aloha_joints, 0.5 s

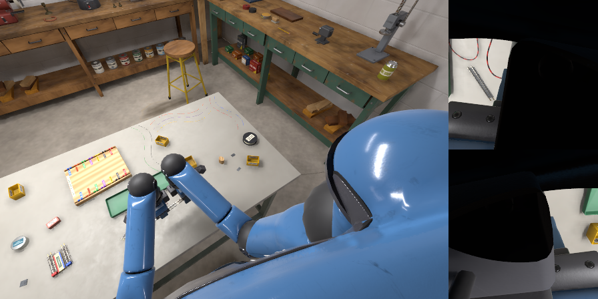R joints -21 9 104 0 -113 -78, 456 -68 105, 1 1 -100, 99 17 1, 37. L joints -27 9 103 0 -112 -53, 439 33 101, 0 0 -100, -98 -17 0, 15. Torso joints 745. Base. Camera 94 -38 843, 52 -31 -80, -51 -86 0
[-0.471, 0.161, 1.802, -0.001, -1.962, -0.925, 0.16, -0.374, 0.164, 1.813, 0.003, -1.969, -1.368, 0.39, 0.745, 0.000, 0.000, 0.000]

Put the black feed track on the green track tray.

[-0.471, 0.162, 1.800, 0.000, -1.962, -0.925, 0.10, -0.222, 0.104, 2.027, 0.004, -1.969, -1.521, 0.61, 0.745, 0.000, 0.000, 0.000]
